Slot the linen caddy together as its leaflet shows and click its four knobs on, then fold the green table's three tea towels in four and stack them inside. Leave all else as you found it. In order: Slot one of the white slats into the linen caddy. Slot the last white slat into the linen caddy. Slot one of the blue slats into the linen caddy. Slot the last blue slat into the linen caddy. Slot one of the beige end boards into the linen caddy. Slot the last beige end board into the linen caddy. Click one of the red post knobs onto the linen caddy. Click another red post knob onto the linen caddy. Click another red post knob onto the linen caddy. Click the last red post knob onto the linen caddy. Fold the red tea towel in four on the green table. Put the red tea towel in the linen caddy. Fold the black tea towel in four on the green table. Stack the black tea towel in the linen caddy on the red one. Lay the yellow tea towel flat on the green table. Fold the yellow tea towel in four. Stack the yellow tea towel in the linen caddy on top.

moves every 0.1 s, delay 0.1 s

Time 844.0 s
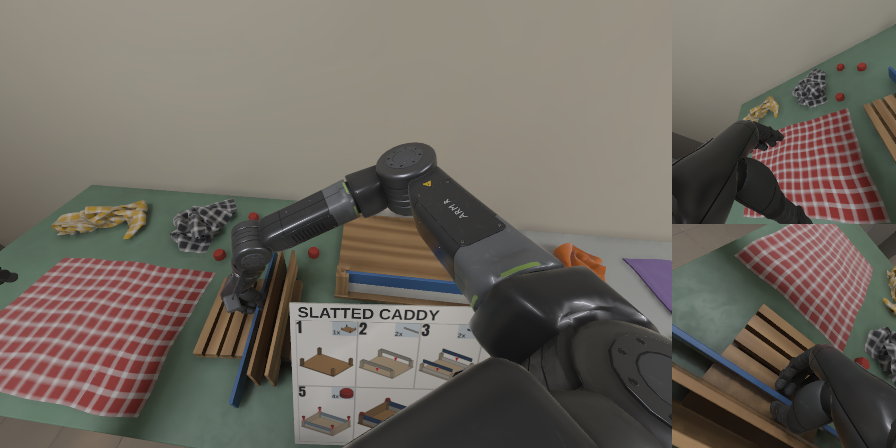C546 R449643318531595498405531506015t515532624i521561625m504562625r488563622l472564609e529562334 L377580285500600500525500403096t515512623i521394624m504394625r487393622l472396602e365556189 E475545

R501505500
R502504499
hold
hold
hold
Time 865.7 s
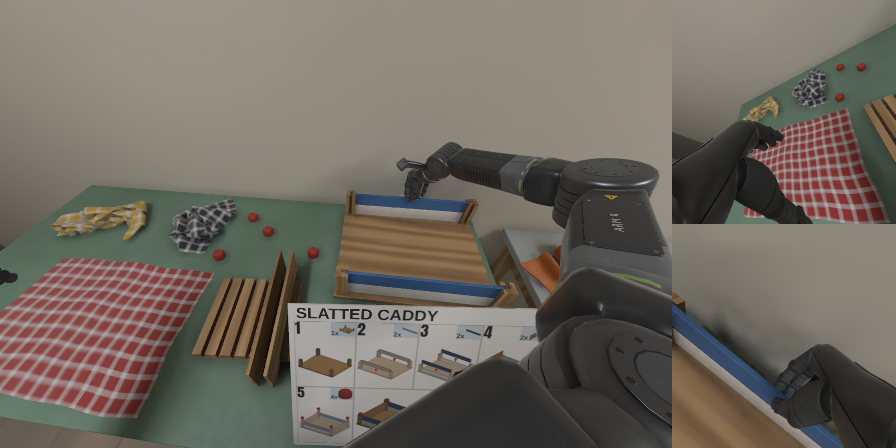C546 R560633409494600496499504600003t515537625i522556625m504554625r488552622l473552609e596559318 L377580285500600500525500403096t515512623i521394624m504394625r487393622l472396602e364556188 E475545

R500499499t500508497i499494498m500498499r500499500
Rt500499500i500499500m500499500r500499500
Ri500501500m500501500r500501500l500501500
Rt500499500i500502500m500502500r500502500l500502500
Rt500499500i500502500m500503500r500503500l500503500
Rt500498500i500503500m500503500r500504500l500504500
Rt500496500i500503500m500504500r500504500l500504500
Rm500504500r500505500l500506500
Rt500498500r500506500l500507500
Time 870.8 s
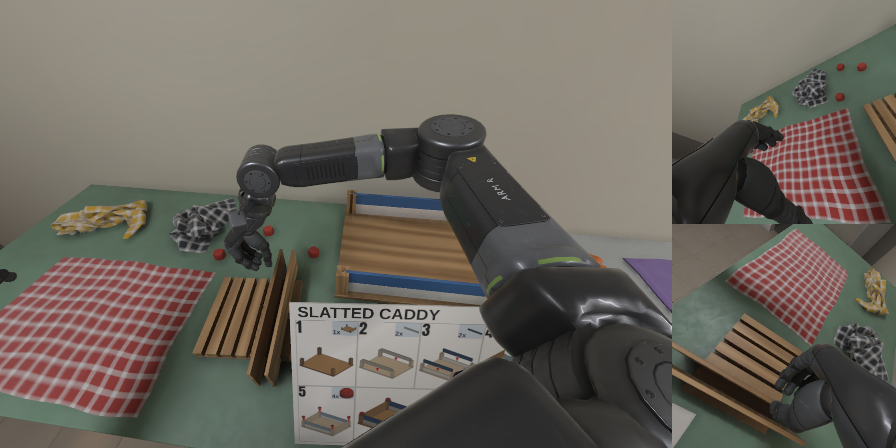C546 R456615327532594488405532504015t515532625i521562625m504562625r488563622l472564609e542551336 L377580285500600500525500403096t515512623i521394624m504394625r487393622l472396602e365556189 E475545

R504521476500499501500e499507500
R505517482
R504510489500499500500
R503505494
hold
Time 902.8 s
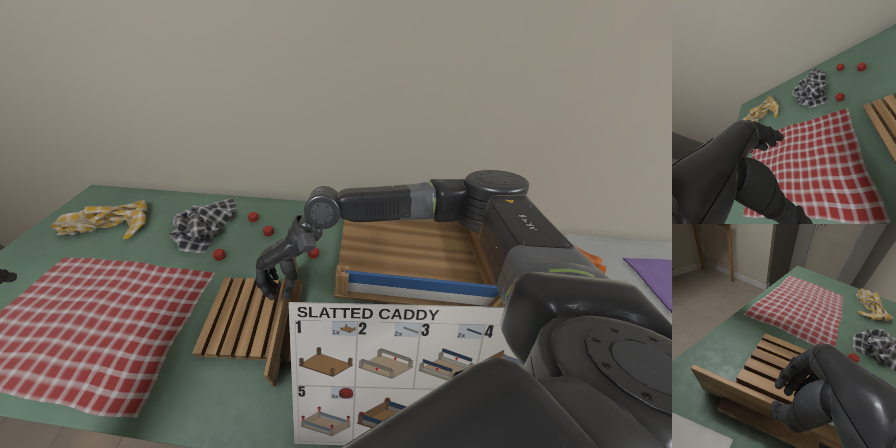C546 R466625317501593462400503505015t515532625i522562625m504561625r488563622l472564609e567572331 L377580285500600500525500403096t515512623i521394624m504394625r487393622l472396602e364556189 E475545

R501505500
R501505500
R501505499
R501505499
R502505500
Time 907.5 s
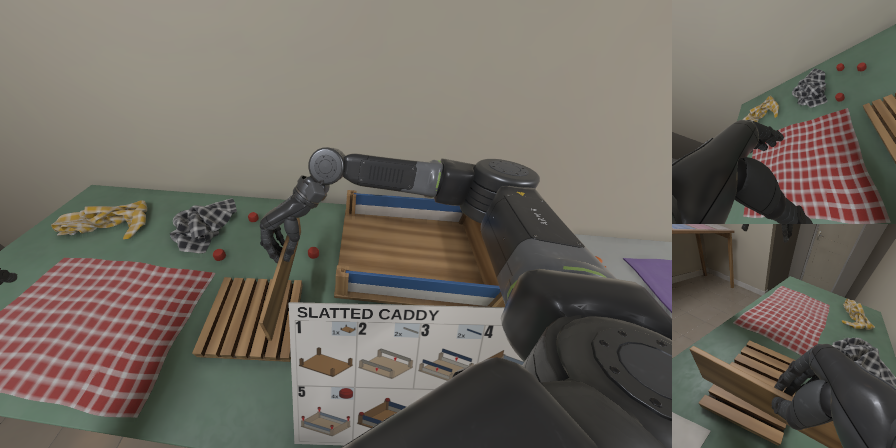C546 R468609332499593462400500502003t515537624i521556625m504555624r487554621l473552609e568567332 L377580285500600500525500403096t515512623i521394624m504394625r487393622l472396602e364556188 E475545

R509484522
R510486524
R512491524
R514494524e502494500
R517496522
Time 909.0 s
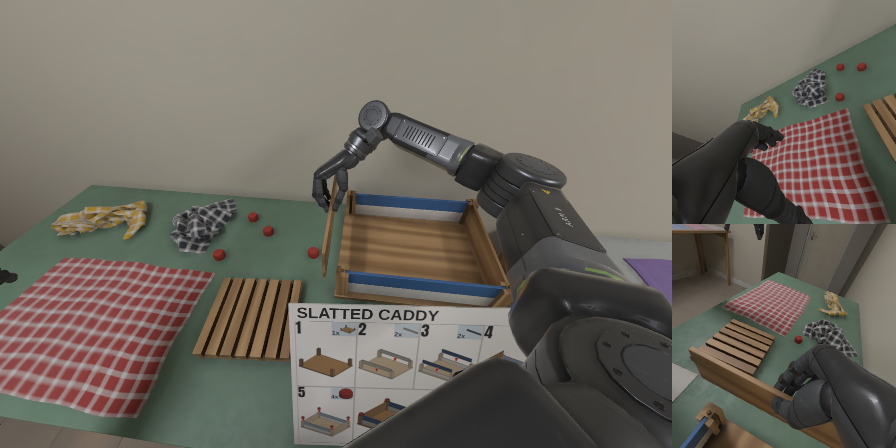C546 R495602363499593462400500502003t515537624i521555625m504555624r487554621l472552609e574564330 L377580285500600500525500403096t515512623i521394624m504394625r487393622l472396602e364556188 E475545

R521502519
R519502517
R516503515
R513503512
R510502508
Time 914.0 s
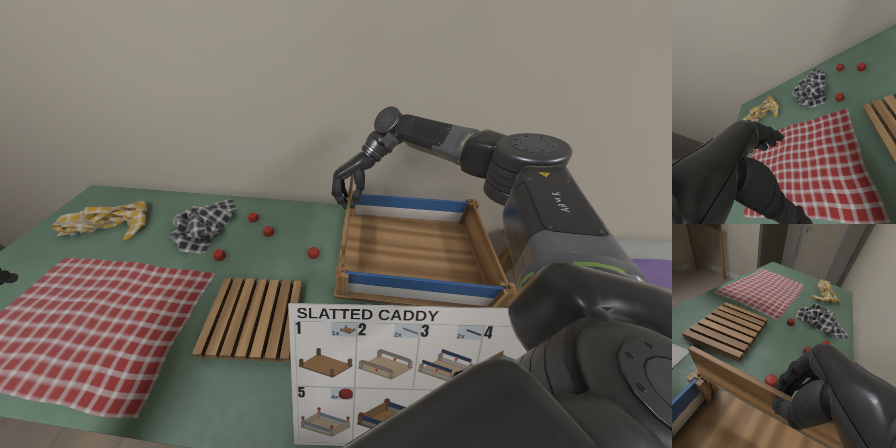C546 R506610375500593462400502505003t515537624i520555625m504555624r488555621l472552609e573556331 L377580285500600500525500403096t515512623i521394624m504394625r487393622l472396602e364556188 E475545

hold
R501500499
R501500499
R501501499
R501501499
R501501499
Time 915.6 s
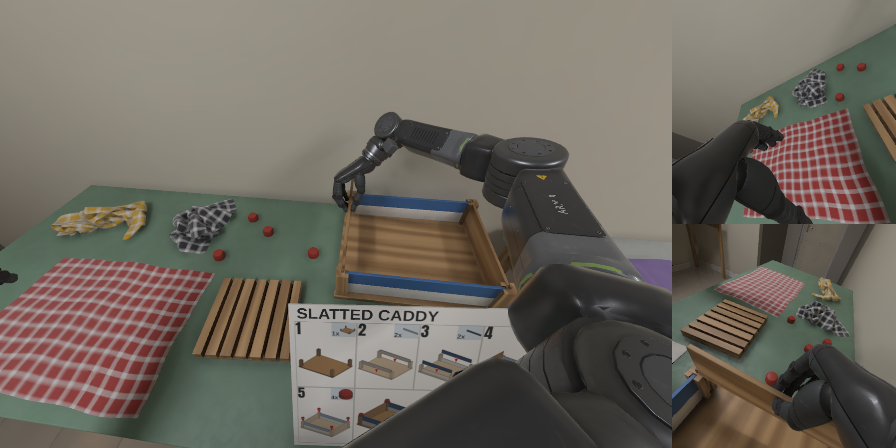C546 R507613375500593463400502505003t514536624i521554625m504555624r488554622l473552609e573558331 L377580285500600500525500403096t515512623i521394624m504394625r487393622l472396602e364556188 E475545

hold
hold
hold
R501497498
R501496498
R500496499
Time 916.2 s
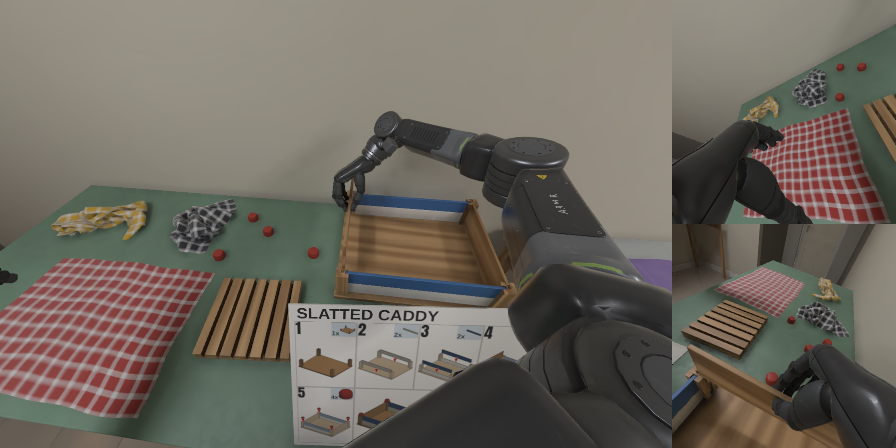C546 R507612375500593462400502505003t514536624i521554625m504554624r487553622l473551608e573557331 L377580285500600500525500403096t515512623i521394624m504394625r487393622l472396602e364556188 E475545

R500497499501500500500
hold
R501498500501500500500
R501498500501500500500
Rt501515495
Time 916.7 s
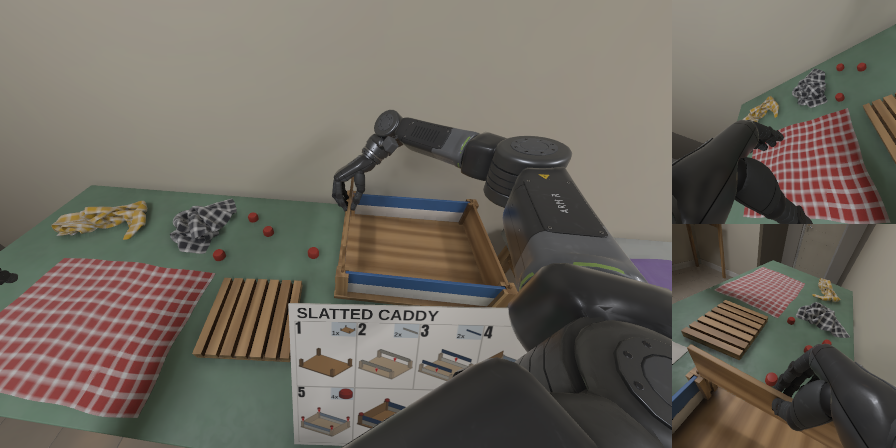C546 R507612375500593463400502505003t514536624i521554625m504554624r487553622l473551608e573557331 L377580285500600500525500403096t515512623i521394624m504394625r487393622l472396602e364556188 E475545

hold
R500499499
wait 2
R501499499
R501500499
R501501499
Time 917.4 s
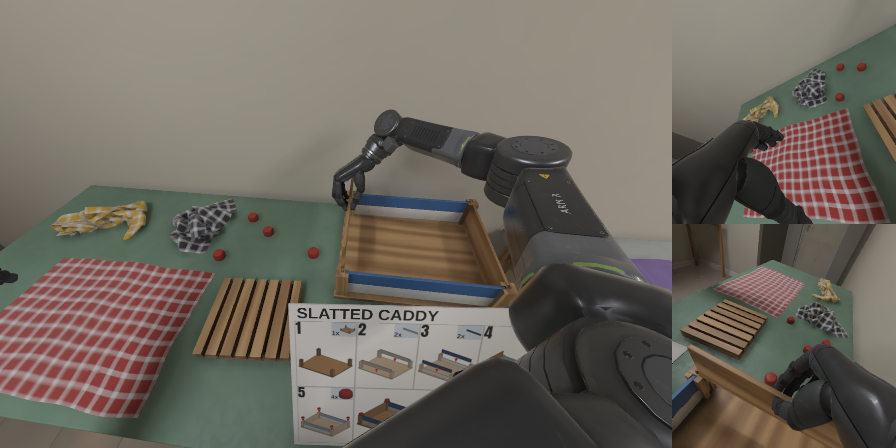C546 R506612375500593464400502505003t515536624i521554625m504554624r487553622l473551608e573557331 L377580285500600500525500403096t515512623i521394624m504394625r487393622l472396602e364556188 E475545

R501501499
R501501499
R501501499
R500501499
R500501499
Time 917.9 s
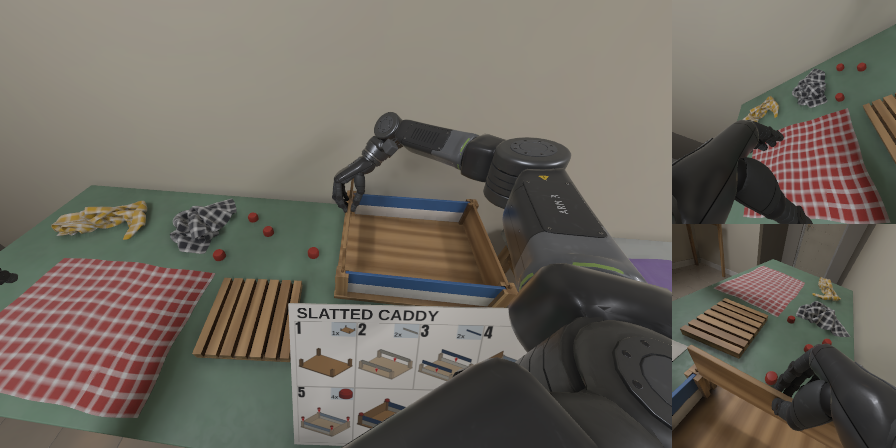C546 R507613375500593464400502505003t514536624i521554625m504554624r487553622l473551608e573558331 L377580285500600500525500403096t515512623i521394624m504394625r487393622l472396602e364556188 E475545

R501501499
R501501499
R501501500
R501501500
R501501499
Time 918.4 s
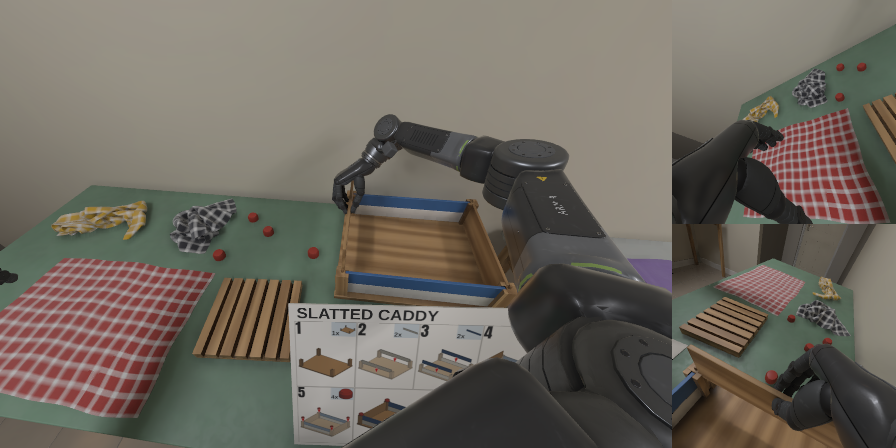C546 R507615375500593464400502505003t514536624i521554625m504554624r487553622l473551608e573558331 L377580285500600500525500403096t515512623i521394624m504394625r487393622l472396602e364556188 E475545

hold
R501500499
R500500499
R500500499
Rt502514495
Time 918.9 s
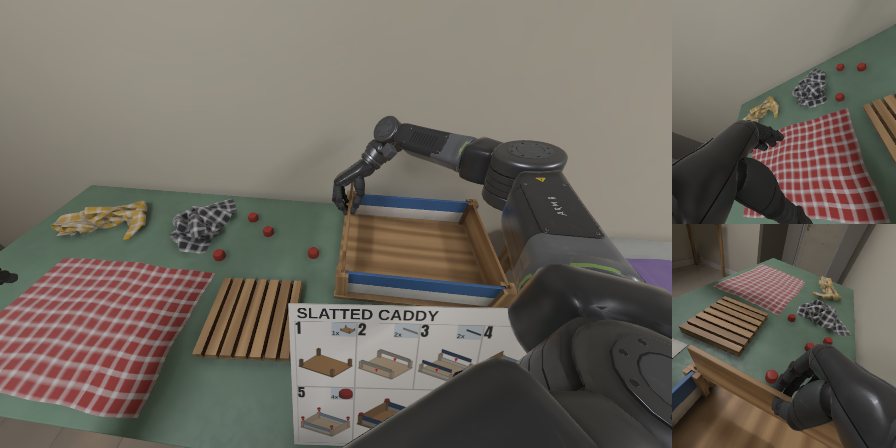C546 R507616375500593464400502505003t515536624i521554625m504554624r487553622l473551608e573559331 L377580285500600500525500403096t515512623i521394624m504394625r487393622l472396602e364556188 E475545

R501499499
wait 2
R501499499
R501500499
R501501499
R501502500
R500503500
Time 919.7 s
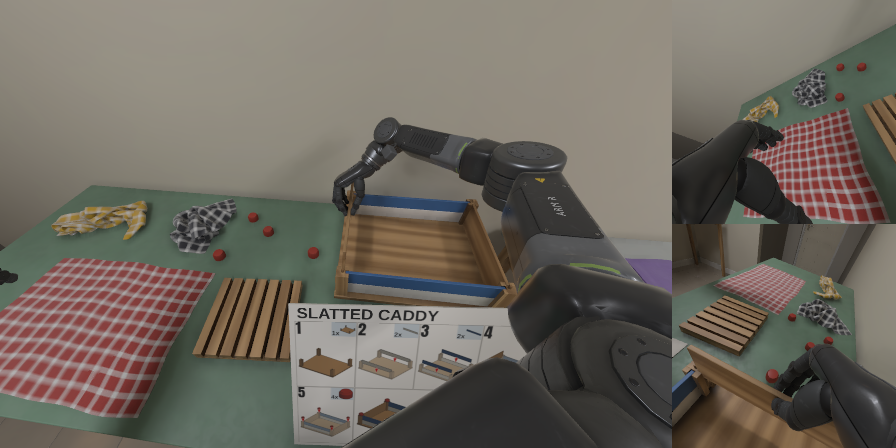C546 R507616375500593464400502505003t515536624i521554625m504554624r487553622l473551608e573559331 L377580285500600500525500403096t515512623i521394624m504394625r487393622l472396602e364556188 E475545

R500504499
R501504499
R501504499
R501504500
R501504499
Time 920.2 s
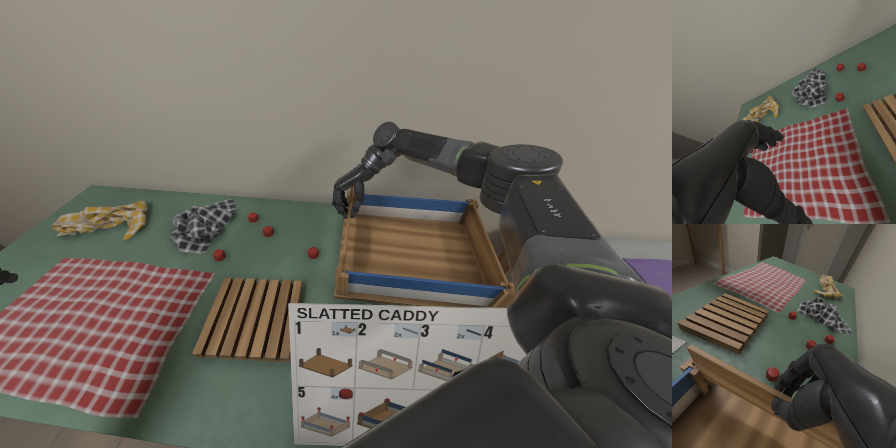C546 R507619375500593464400502505003t515536624i521554625m504554624r487553622l473551608e573561331 L377580285500600500525500403096t515512623i521394624m504394625r487393622l472396602e364556188 E475545

R501504499
R500504499
R500504499
R501504499
R501504499
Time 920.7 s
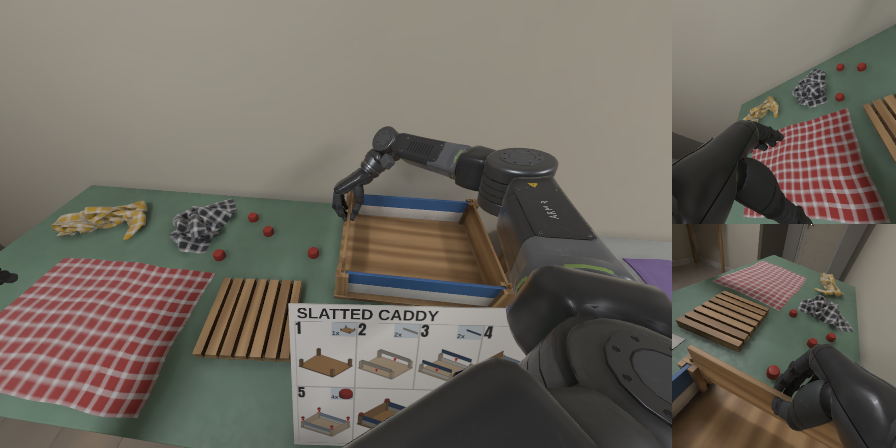C546 R507622375500593464400502505003t515536624i521554625m504554624r487553622l473551608e572562331 L377580285500600500525500403096t515512623i521394624m504394625r487393622l472396602e364556188 E475545

R501505499
R501505499
R501504499
R501504499
R501504500
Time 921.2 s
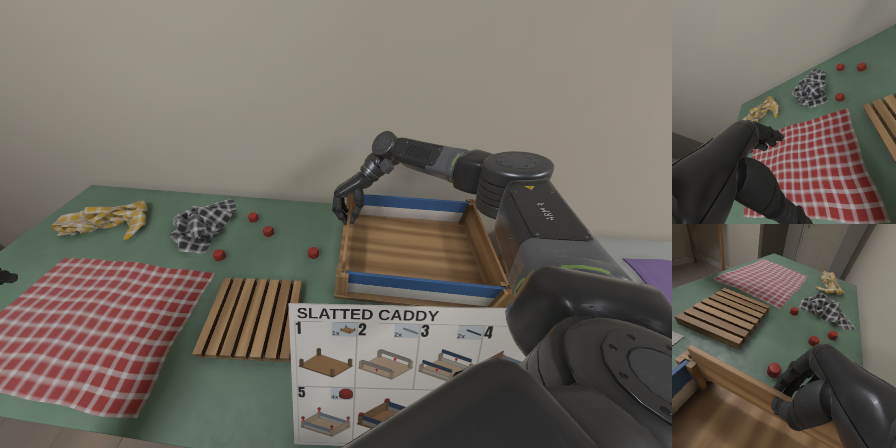C546 R507625375500593464400502505003t515536624i521554625m504554624r487553622l473551608e572564331 L377580285500600500525500403096t515512623i521394624m504394625r487393622l472396602e364556188 E475545

R501504500
R501505499
R501505499
R501504499
R501504499t501514496m500497498r501497499
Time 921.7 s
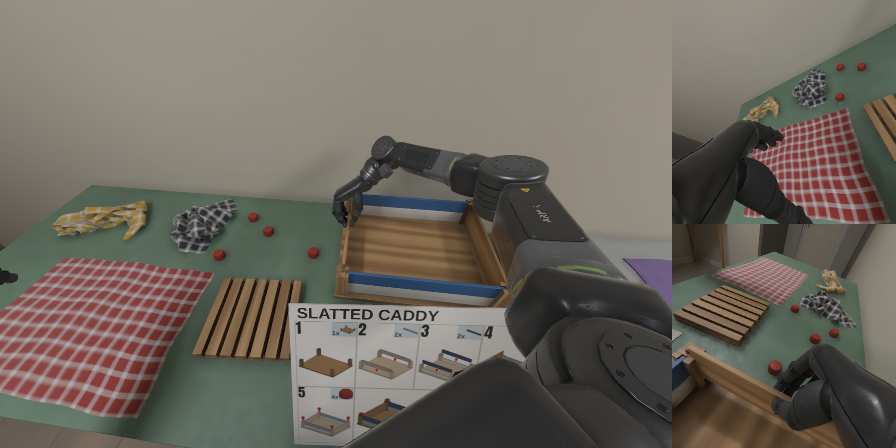C546 R507628375500593464400502505003t515536624i521554625m504554624r487553622l473551608e571565331 L377580285500600500525500403096t515512623i521394624m504394625r487393622l472396602e364556188 E475545

R501504499
R501504499e498499501
R502504500
R502504500
R501505499
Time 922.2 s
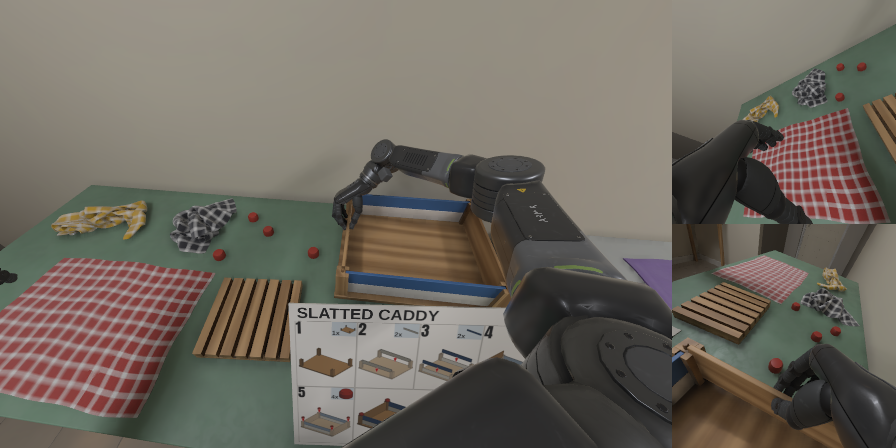C546 R507631375500593464400502505003t515536624i521555625m504554624r488553622l473551608e570566331 L377580285500600500525500403096t515512623i521394624m504394625r487393622l472396602e364556188 E475545

R501505499
R501505499
R501504499
R502504499
R502504500
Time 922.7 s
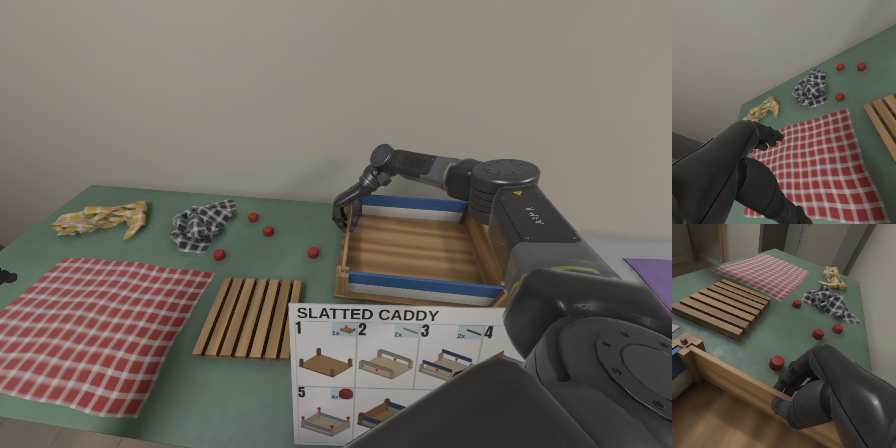C546 R506633375500593464400502505003t515536624i521554625m504554624r488553622l473551608e569567331 L377580285500600500525500403096t515512623i521394624m504394625r487393622l472396602e364556188 E475545

R501499499
hold
hold
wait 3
Rt500513495i499491496m500498499l501500500
R502499500t500506499i500496499m500499500r500499500
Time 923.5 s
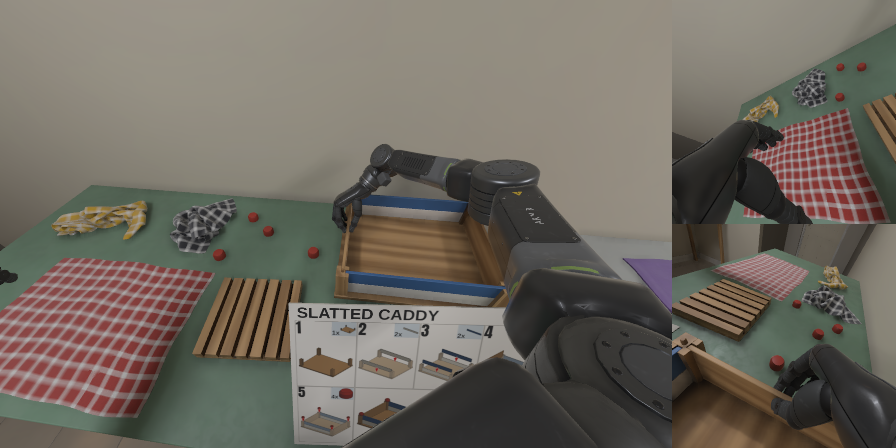C546 R506634375500593464400502505003t515536624i521554625m504554624r488553622l473551608e569567332 L377580285500600500525500403096t515512623i521394624m504394625r487393622l472396602e364556188 E475545

Rt500499500i500501500m500501500r500501500l499500500
Rr500501500l499501500
Rt500498500i500501500m500502500r500502500l499502500
Rt500498500i500502500m500502500r500502500
Rt500496500i500504500m500504500r500504500l500504500
Rt500496500i500507500m500505501r500508500l500509500
Ri500505500m500505501r500508500
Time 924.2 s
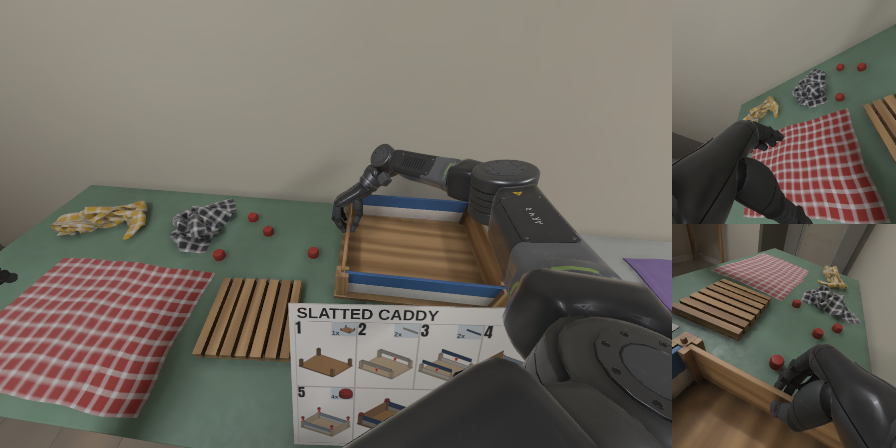C546 R507634375500593464400502505012t515532625i521559625m504558624r488557622l472555608e569567331 L377580285500600500525500403096t515512623i521394624m504394625r487393622l472396602e364556188 E475545

Rt500499500l500509501
hold
Rm500501500
hold
hold
R500493499
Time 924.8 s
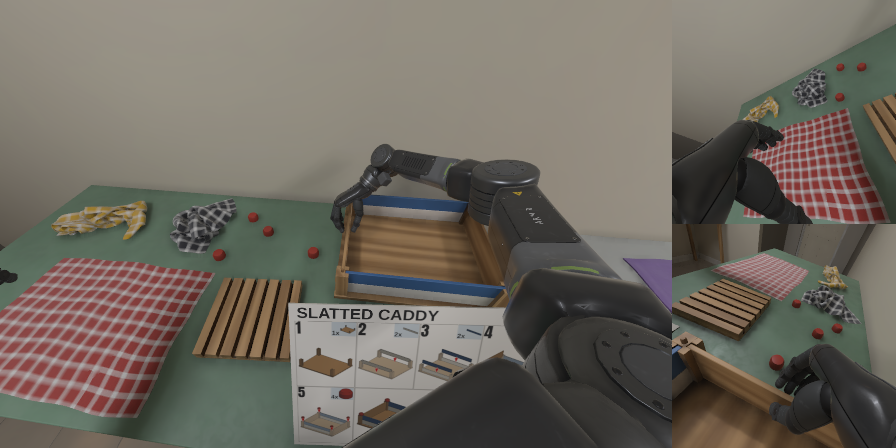C546 R507634375500593464400502505018t515530625i521563625m504563625r488564622l472566609e569567331 L377580285500600500525500403096t515512623i521394624m504394625r487393622l472396602e364556188 E475545

R500486499
R501479499
R501475498501501500500t500498500i500503500m500503501r500502500l500503500
R498478498503507499500t500496500i500505500m500505501r500504500l500505500
R494485497506513499500t500498500i500502500m500502500r500502500l500502500
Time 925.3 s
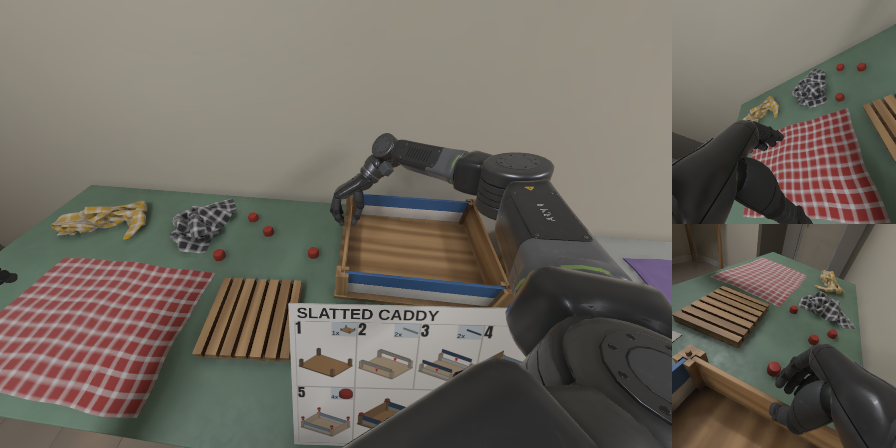C546 R506625375500594465400502507020t515529625i521564625m504564625r488565622l472567609e572564331 L377580285500600500525500403096t515512623i521394624m504394625r487393622l472396602e364556188 E475545

R490490496507515499500t500494500i500506500m500506500r500506500l500506500
R485491495507516499500t500498500i500501500m500501500r500502500l500501500e516485494
R481493494507516499500t500493500i500506500m500507500r500507500l500507500
R479495493508516499500t500499500i500501500m500501500r500501500l500501500
R481497494508516498500t500494500i500506500m500506500r500506500l500506500
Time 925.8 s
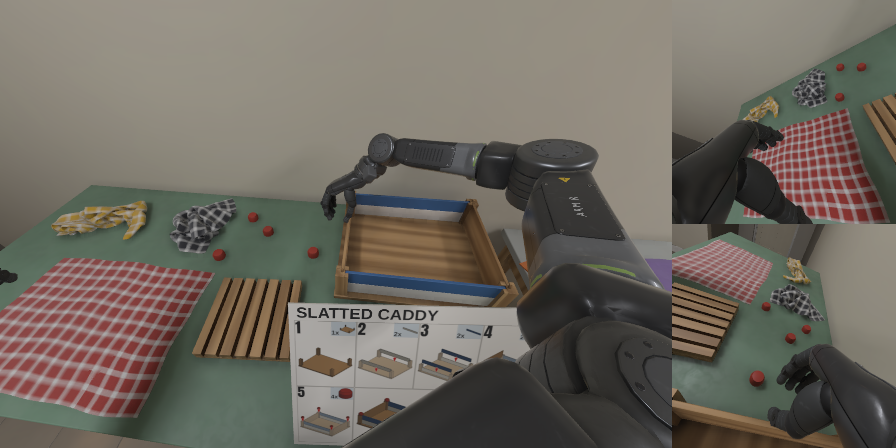C546 R500621374494597476405502532030t515524625i521569625m504570626r488570622l472572609e581557328 L377580285500600500525500403096t515512623i521394624m504394625r487393622l472396602e364556188 E475545

R482498494507516498500t500499500i500501500m500501500r500501499l500501500
R482500493506516498500t500493500i500506500m500506500r500506499l500506500
R482502493505516497500t500499500i500501500m500501500r500501500l500501500e486480505
R482504494505516496500t500494500i500506500m500506500r500506500l500506500e479479507
R482506494505516496500t500499500i500501500m500501500r500501500l500501500
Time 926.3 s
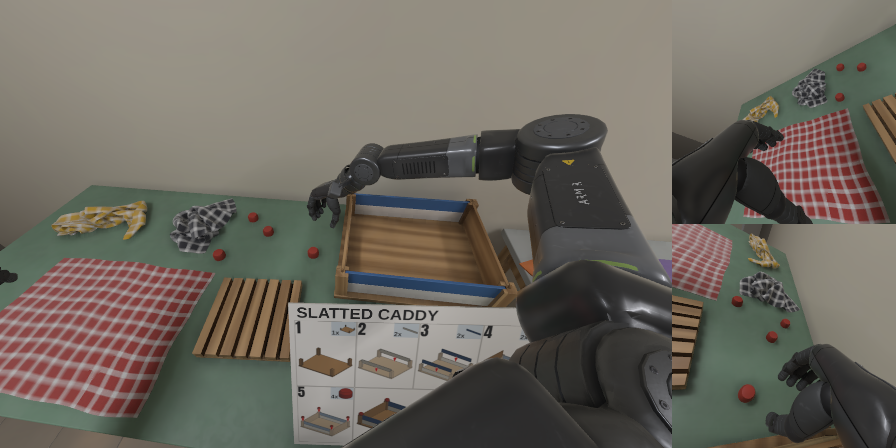C546 R489621371495599491420501560043t515518625i521576625m504576626r488577622l472578610e579549329 L377580285500600500525500403096t515512623i521394624m504394625r487393622l472396602e364556188 E475545

R483507494505516496500t500493500i500506500m500506500r500506500l500506500
R485507495505514497500t500499500i500501500m500501500r500501500l500501500
R489506496504511498500t500494500i500506500m500506500r500506500l500505500
R493505497502508499500
R497502498501505499500
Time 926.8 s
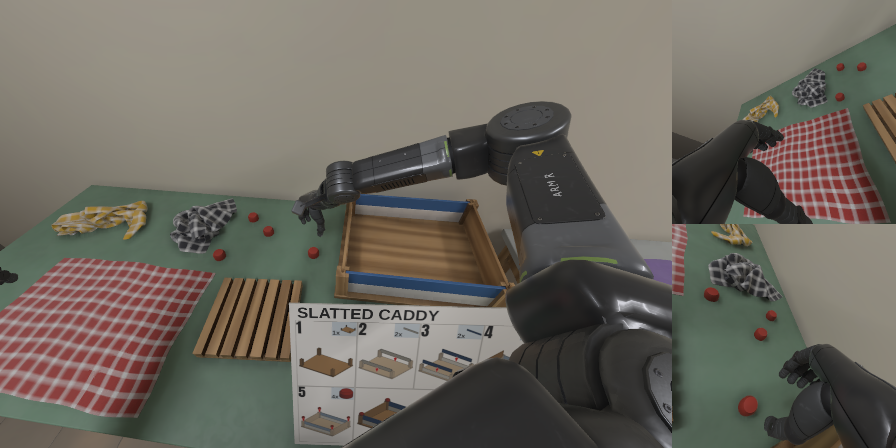C546 R481625369500600500437500577054t515512625i521582626m504582626r488583622l472585610e568546332 L377580285500600500525500403096t515512623i521394624m504394625r487393622l472396602e364556188 E475545

hold
R501499500
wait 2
R501499499t500497500i500504501m500501500r500499500
Rt500491500i501510501m500507500r500484496l501495500
Rt500484500i502517500m501515501r501462478l504470494
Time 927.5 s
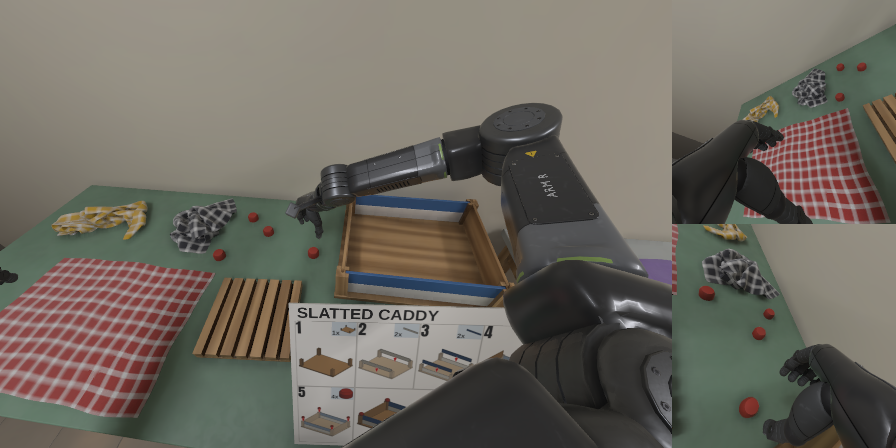C546 R480626369500600500439500579060t515509625i521585626m504584626r488585621l472586610e566546333 L377580285500600500525500403096t515512623i521394624m504394625r487393622l472396602e364556188 E475545

Rt501482498i502516498m502519500r502460458l507453473
Rt501487498m502515499r502473456l505461455
Ri501504499r501491470l503483460
Rl500499476
Rl500501494
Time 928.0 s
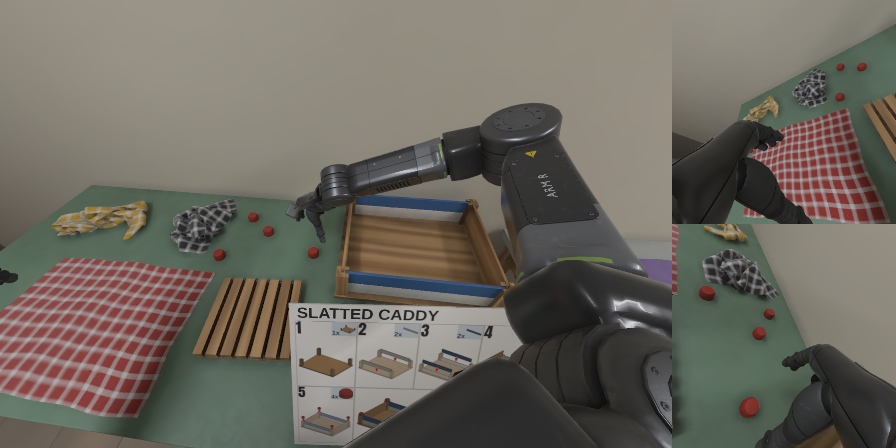C546 R480626369500600500439500579096t515488623i523602626m506605625r490540574l479537569e566546333 L377580285500600500525500403096t515512623i521394624m504394625r487393622l472396602e364556188 E475545

Rt500502501i500497501m500497500r500501496l500501496
R501501500t500508501i500491501m500491500
R501503499500502500500t500511501i500487501m500488500
R501506499500503500500t500513501i500489500m500488500
R501508499500504500500i500491499m500488500
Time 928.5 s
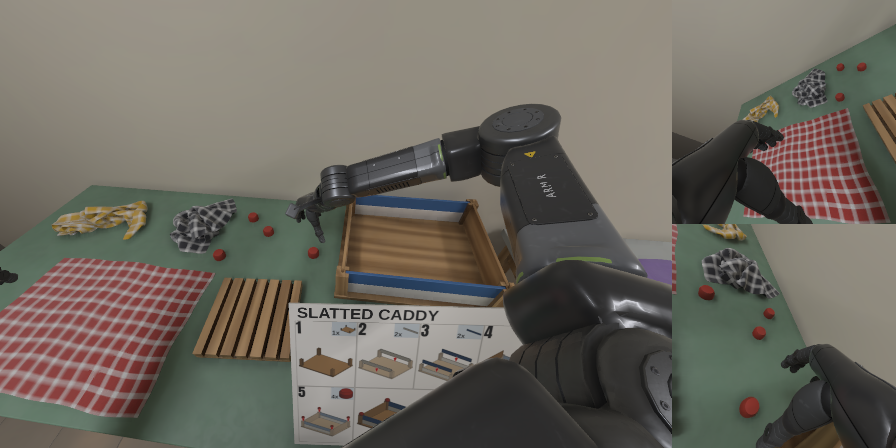C546 R480627369500600500440500580088t515494624i524596626m506598625r490540567l478539560e566547333 L377580285500600500525500403096t515512623i521394624m504394625r487393622l472396602e364556188 E475545

R501510500500505500500i500490499m500488500
R501510500501505501500t499503498i500491500m500490500
R501511499501505501500t499508499m500495500
R501511499500506500500t500503500i500499500m500499500e493506502
R501511499500506500500t500504500i500496500m500497500r500500499e493504502 Le499500500
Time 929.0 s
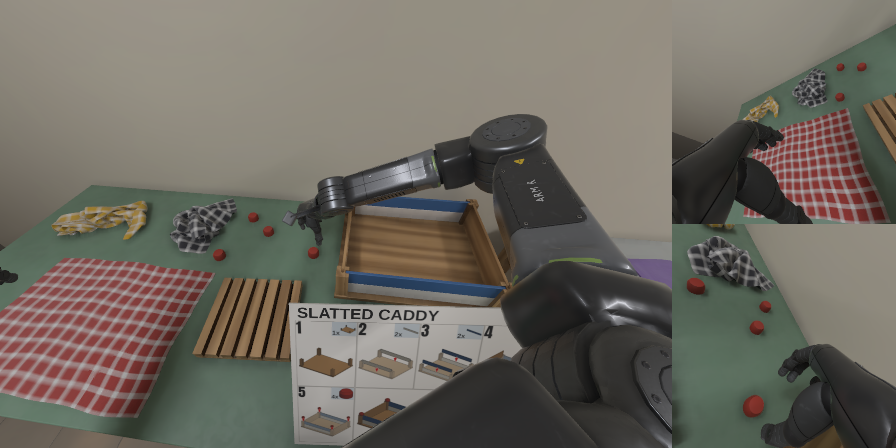C546 R480632369500600501447499585060t515506624i524582625m506582625r490540567l479539560e565551334 L377580285500600500525500403096t515512623i521394624m504394625r487393622l472396602e364556188 E475545

R501511500500505500500i500499500m500499500
R502512499500505500500t500504500
R501509499500506500500t500502500i500499500m500499500
R502510499500506500500t501509499i500496499m500496499r500500498l500500499
R501509500500504500500t500501500i500500499m500499500r501500500l501500500
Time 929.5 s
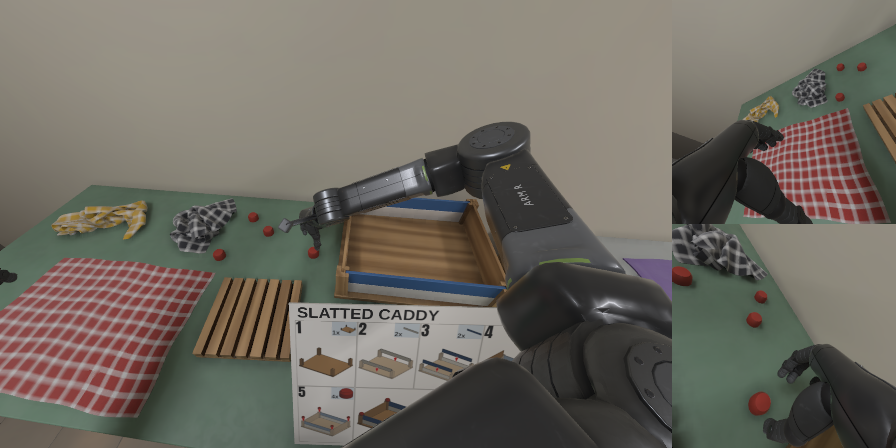C546 R480638369500600500455500589054t515511624i524580625m506581625r490540566l479539559e561554335 L377580285500600500525500403096t515512623i521394624m504394625r487393622l472396602e364556188 E475545

R501507500500503500500t500501500i500502500m500501500
R501504499500503500500r500500501l500500501
R501502499
hold
hold
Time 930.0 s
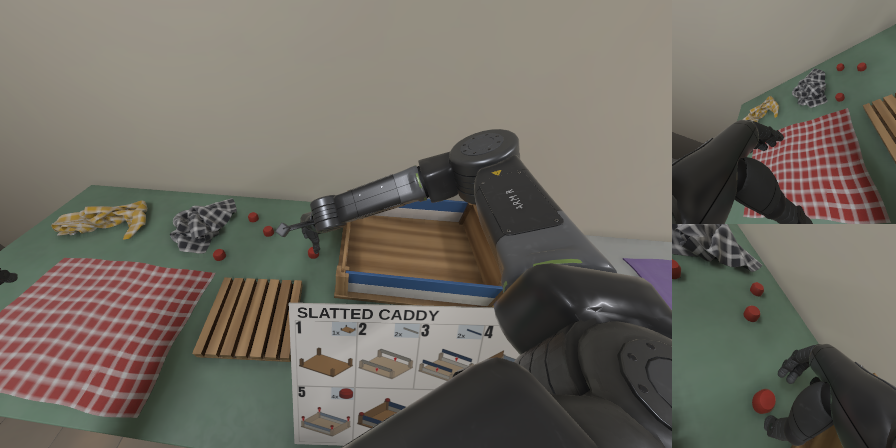C546 R480642369500600500461500592051t515514624i524580625m506580625r490540566l479539560e560557335 L377580285500600500525500403096t515512623i521394624m504394625r487393622l472396602e364556188 E475545

hold
hold
hold
hold
R502499500
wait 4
R501501500
R501503500
R501505499
R501505499
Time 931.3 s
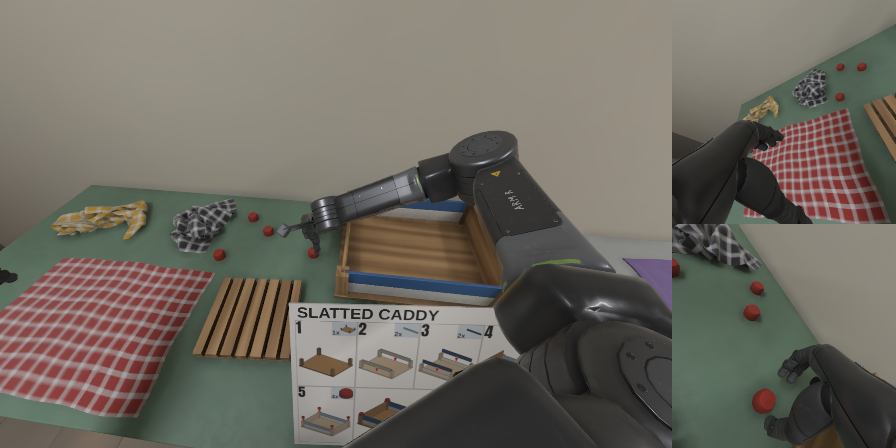C546 R480643369500600500461500592052t515514624i524580625m506580625r490540566l478539560e559558335 L377580285500600500525500403096t515512623i521394624m504394625r487393622l472396602e364556188 E475545

R501505499
R501505500
R501505500
R501505500
R502504499
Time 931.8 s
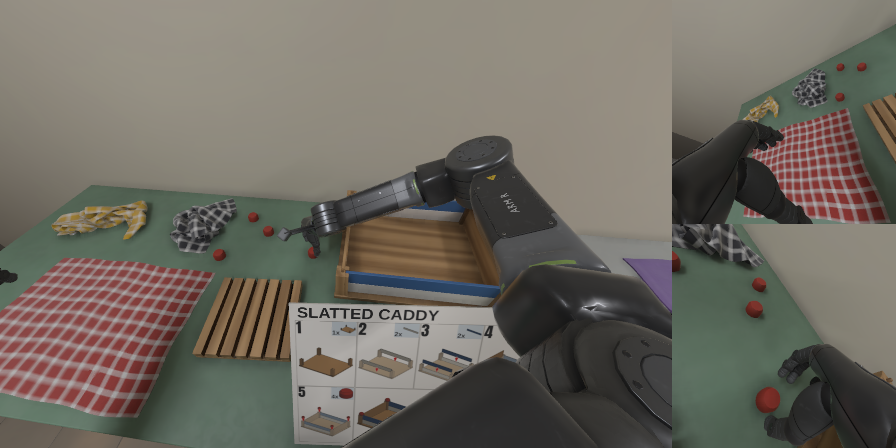C546 R480646369500600500461500592052t515514624i524580625m506580625r490540566l478539560e559560335 L377580285500600500525500403096t515512623i521394624m504394625r487393622l472396602e364556188 E475545

R502504499
R501505500
R501505500
R501505499
R501505499501500501500e499501500
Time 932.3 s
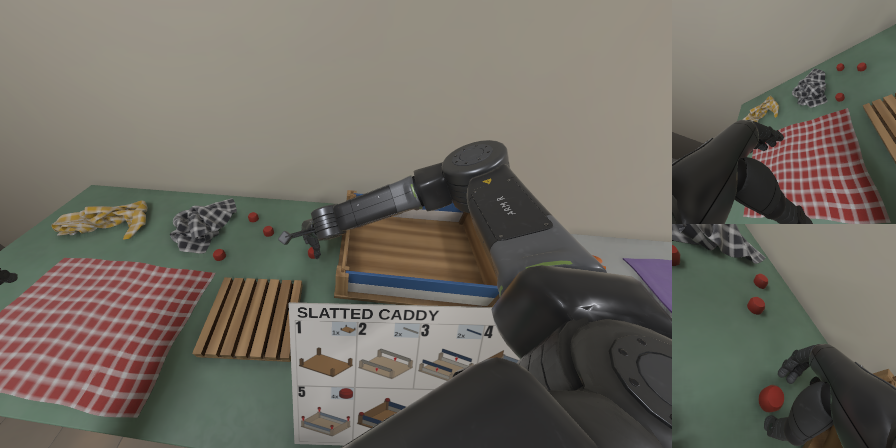C546 R480649369500600500461500592052t515514624i524580625m506580625r490540566l478539560e558562335 L377580285500600500525500403096t515512623i521394624m504394625r487393622l472396602e364556188 E475545

R501505500
R501504500
R501505500
R501504500
R501503499
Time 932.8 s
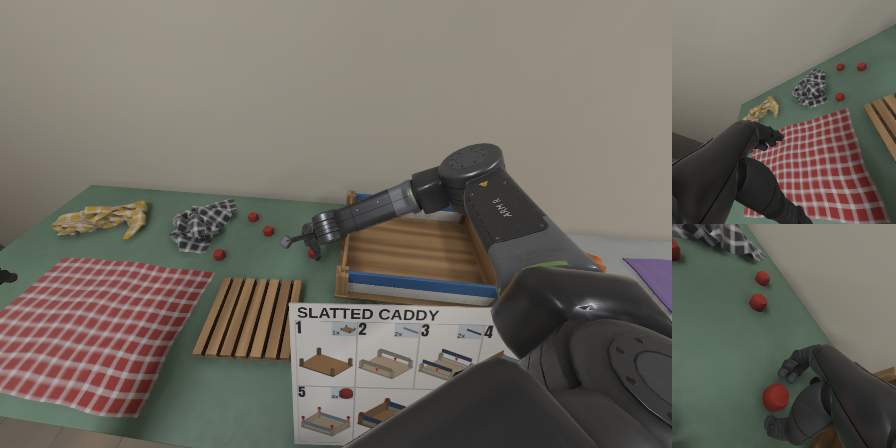C546 R480652369500600501461499592052t515514624i524580625m506580625r490540566l478539560e557563335 L377580285500600500525500403096t515512623i521394624m504394625r487393622l472396602e364556188 E475545

R501502499
hold
hold
hold
Rt500505500i500495500m500495500
hold
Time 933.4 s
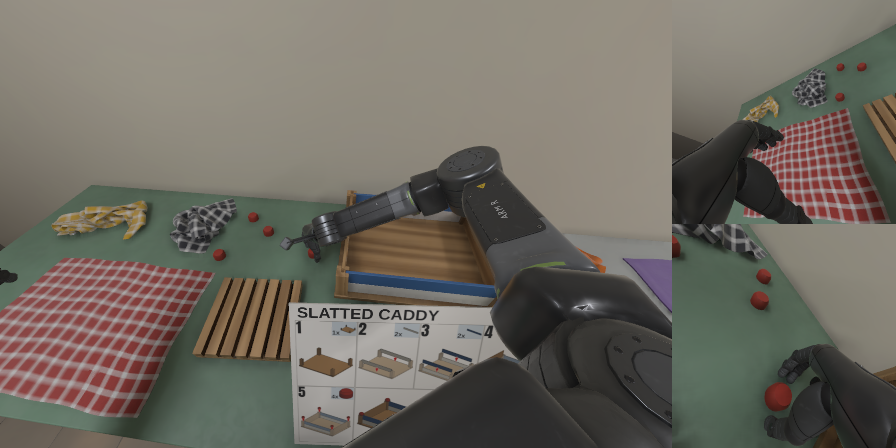C546 R480654369500600501461499592051t515514624i524580625m506580625r490540566l478539560e557564335 L377580285500600500525500403096t515512623i521394624m504394625r487393622l472396602e364556188 E475545

Rt500505500i500495500
Rt500504500i500495500m500496500
Rt500504500i500495500m500496500
Rt500504500i500495500m500496500
Rt500504500i500495500m500496500
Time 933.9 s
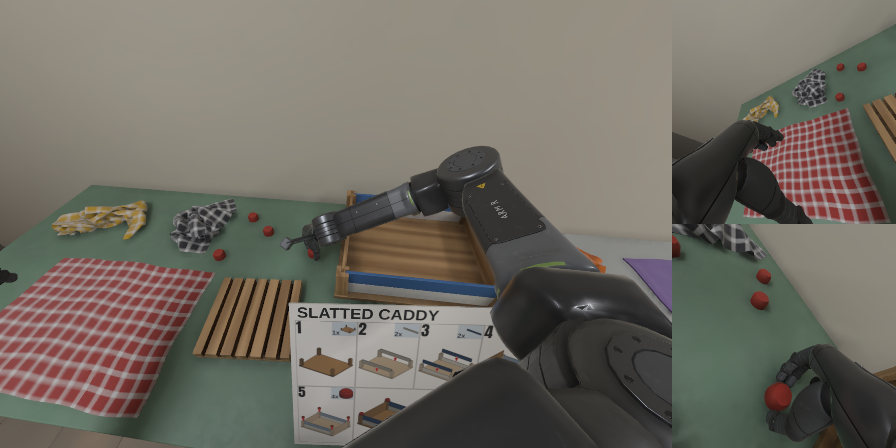C546 R480654369500600501461499592036t515521624i524572625m506572625r490540566l478539560e557564335 L377580285500600500525500403096t515512623i521394624m504394625r487393622l472396602e364556188 E475545

Rt500504500i500495500m500496500
Rt500501500i500498500m500496500
Rt500499500i500501500m500496500
Rt500506499i499497500m500499500
Rt501518496i499491498m500495498r500500498l501500498
Rt502523494i499489497m500493497r500500497
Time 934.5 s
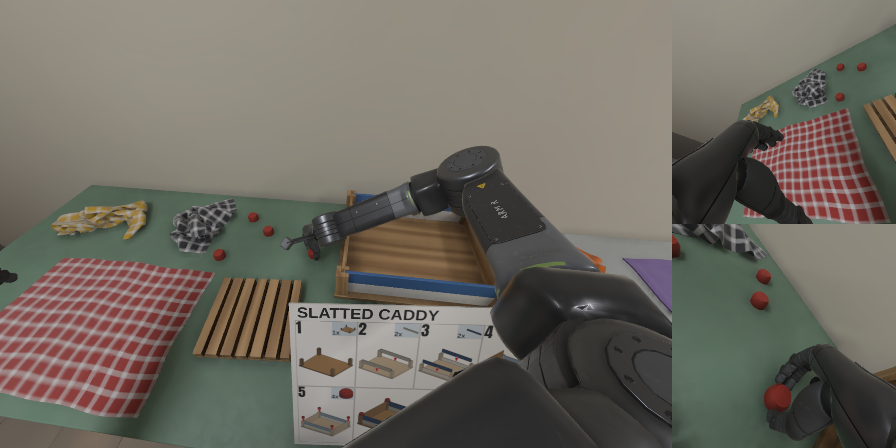C546 R480654369500600501461499592032t515522625i524569626m506568625r490540566l478539560e557564335 L377580285500600500525500403096t515512623i521394624m504394625r487393622l472396602e364556188 E475545

Rm500492497l501501497
Ri498488497m500491497r500500497
Rr500500497l501500498
Rt502521494m500490497r500500497l500500498
hold
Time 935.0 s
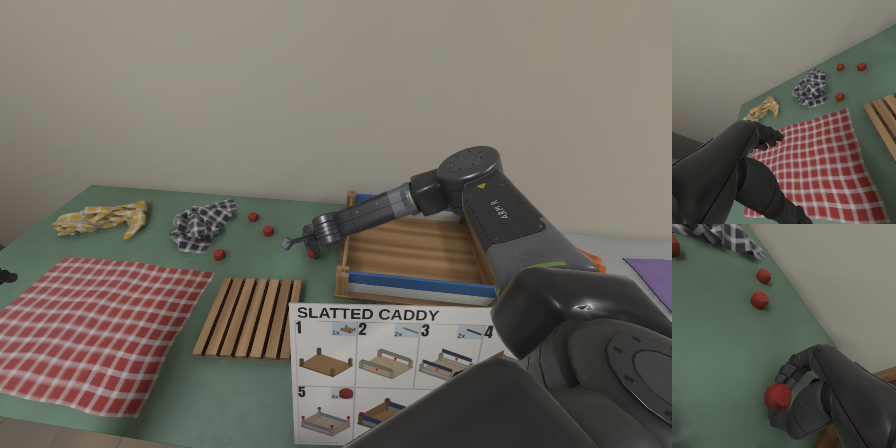C546 R480654369500600501461499592028t515525624i524568626m506568625r490540562l479540556e557564335 L377580285500600500525500403096t515512623i521394624m504394625r487393622l472396602e364556188 E475545

Rr500500497l500500498
hold
Rr500501497l500501498
R501496499t502522493i499487496m499490496l500501498
R501489499t502523493l500501498
R501481500r500501499
R501474500m500490496l500501499
